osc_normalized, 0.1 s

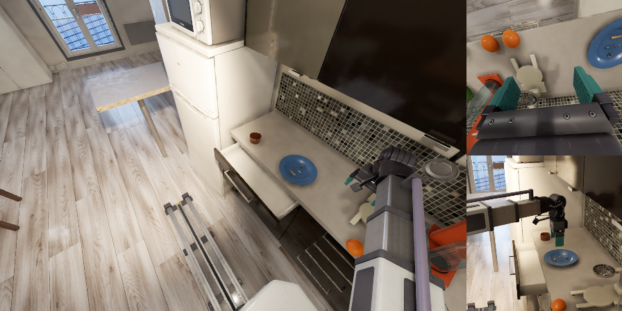R 583 226 1178, 0 0 -100, 0 100 0, 94. Base. Camera -1 229 1768, 37 53 -76, 82 -57 0

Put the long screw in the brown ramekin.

[0.000, 0.000, 0.000, 0.000, 0.000, 0.000, -1.00, 0.000, 0.122, 0.000]
